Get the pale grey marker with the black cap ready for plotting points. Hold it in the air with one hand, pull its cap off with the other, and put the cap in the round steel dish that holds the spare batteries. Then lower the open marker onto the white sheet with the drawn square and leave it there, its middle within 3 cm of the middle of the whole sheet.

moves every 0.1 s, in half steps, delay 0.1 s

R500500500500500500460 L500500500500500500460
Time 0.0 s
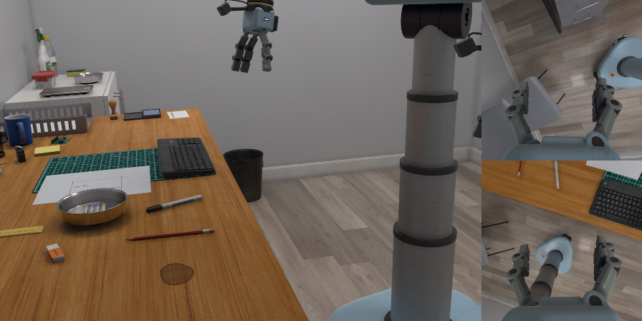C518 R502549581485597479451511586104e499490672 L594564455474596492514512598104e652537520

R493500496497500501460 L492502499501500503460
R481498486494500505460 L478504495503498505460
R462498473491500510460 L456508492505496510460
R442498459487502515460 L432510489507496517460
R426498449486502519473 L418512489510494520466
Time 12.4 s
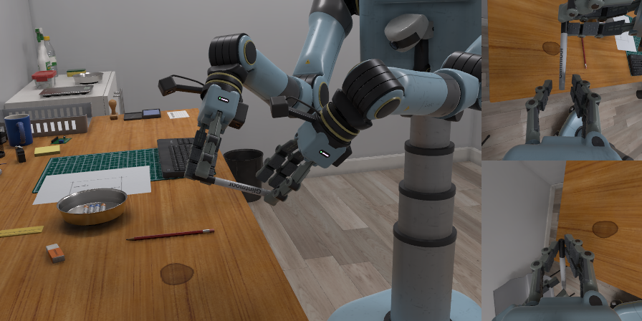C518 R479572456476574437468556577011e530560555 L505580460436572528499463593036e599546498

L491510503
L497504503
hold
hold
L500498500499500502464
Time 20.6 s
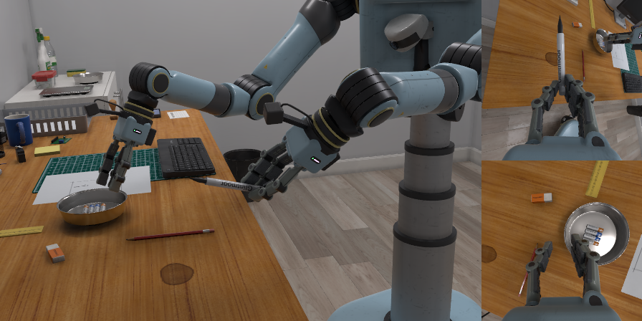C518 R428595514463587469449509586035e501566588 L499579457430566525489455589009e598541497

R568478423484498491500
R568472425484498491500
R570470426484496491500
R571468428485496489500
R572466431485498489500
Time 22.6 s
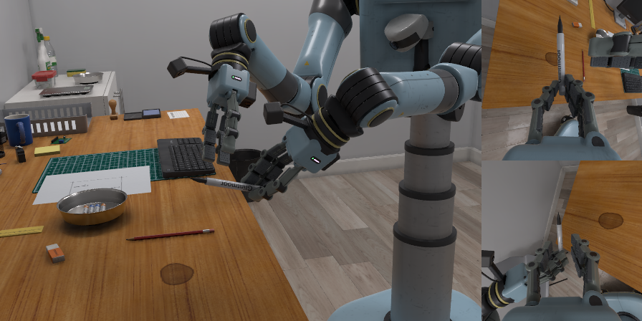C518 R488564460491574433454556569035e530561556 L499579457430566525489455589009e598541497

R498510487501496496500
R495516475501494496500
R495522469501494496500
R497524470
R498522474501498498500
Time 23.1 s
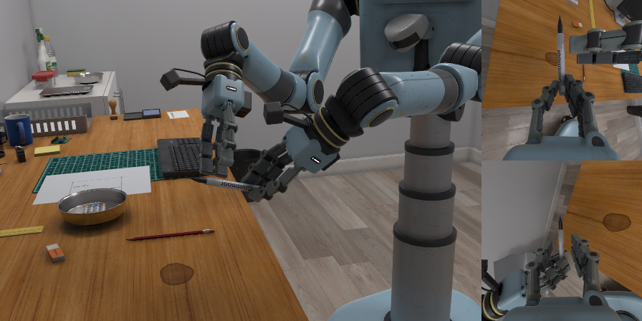C518 R487569454496575434453557567035e527558554 L499579457430566525489455589009e598541497

R499516483
R499510489
hold
hold
hold
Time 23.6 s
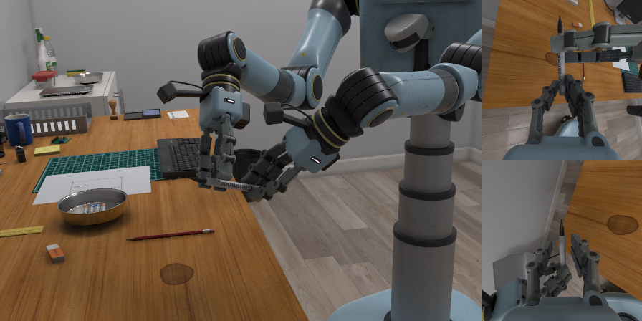C518 R486572451497575434453557567035e526555553 L499579457430566525490455589009e598541497

R502500501500500500465
hold
hold
hold
hold
hold
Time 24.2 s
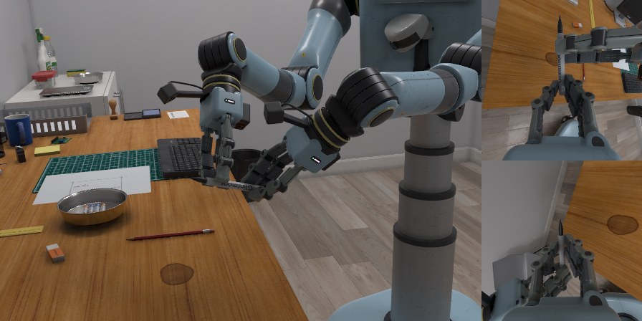C518 R486573451497575434453557567011e526555553 L500578456429566525489455589009e598541497

hold
hold
L499500502500500500521
hold
hold
R499500502
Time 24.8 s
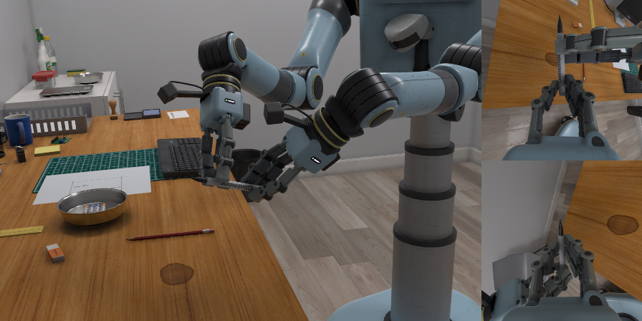C518 R486572451497575434453557567011e527555553 L499579457429566525489455589016e598542497

hold
L502498501
hold
hold
hold
R501494504 L509488497
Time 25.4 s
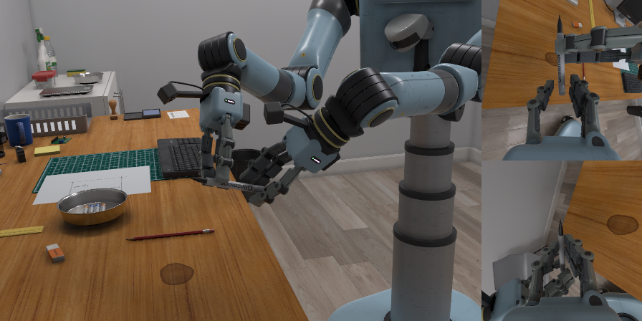C518 R486573451497575434453557567011e526555553 L500578457429566525489455589030e598542497

R499488510 L521478492
R493490523501504498500 L537464489
R480496536503508497500 L546456487
R461514551508516496500 L542462488
R445530560512524495500 L528474492
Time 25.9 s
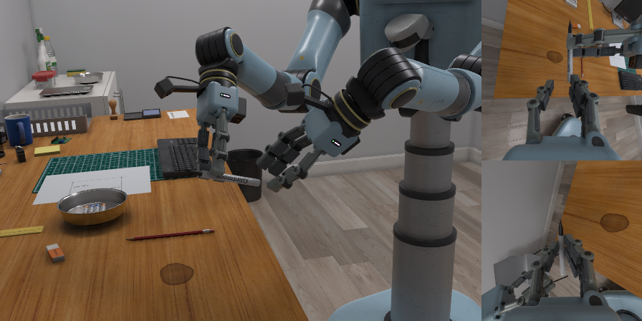C518 R483571456495576435456557570011e526557555 L508571454429566525489455589030e601547497

R437542568514530494500 L513488498502500501500
R433544573514532494500 L504494499
R432544577514532494500
R433540578514532496500
R437538581514534496500
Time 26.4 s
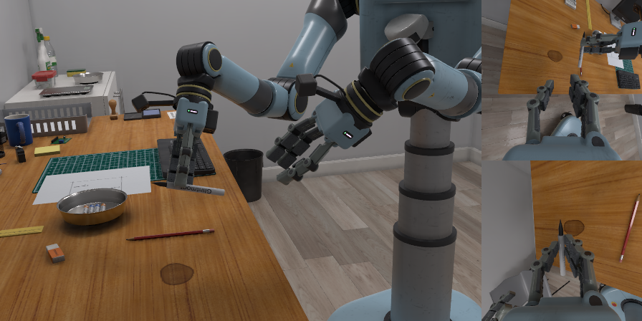C518 R466582475483584448481549585011e519563564 L510568453429566525489455588030e603548496

R440536584514534496500 L502496501
R441532586513534498500
R443530589513534500500
R444528591513536500500
R445524594513536500500
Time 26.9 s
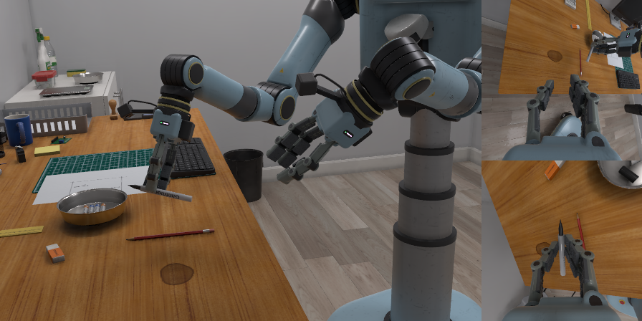C518 R450592498472590466510538592011e513568575 L510568453429566525489455588030e603548496

R448520593512536502500 L502498501
R450516593511536504500
R451512594511536506500
R455510597511536506500
R457506596510536507500 L502498501
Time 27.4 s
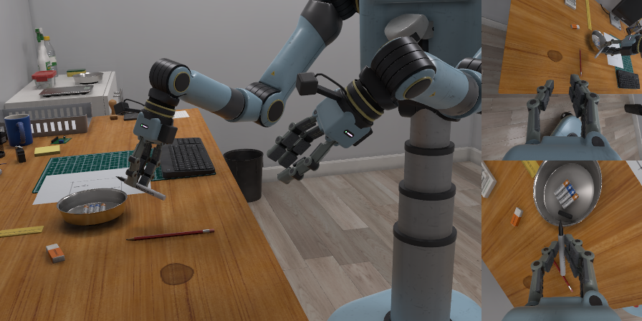C518 R437596523461591486539530587011e507570587 L511568453429566525489455588030e603548496

R460502594510536507500
R462498595508536509500 L503498499
R464494594508536509500
R466492594509534511500
R469486593508534513500 L500498500
